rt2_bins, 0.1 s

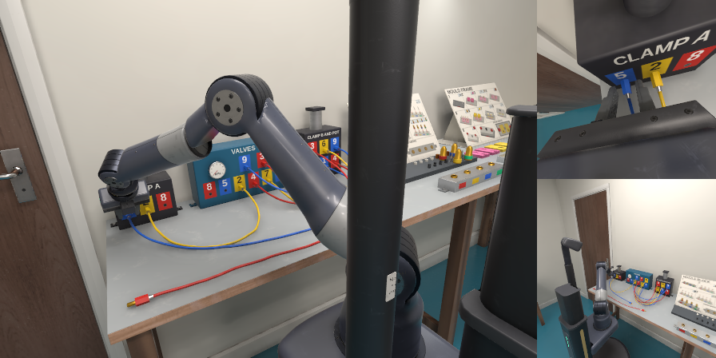R 625 376 60, 68 2 -73, 2 -100 -1, 32. Base. Camera -256 366 398, 85 -42 -33, -47 -88 -7

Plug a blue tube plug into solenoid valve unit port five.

0 118 119 141 128 128 121 181 128 128 128
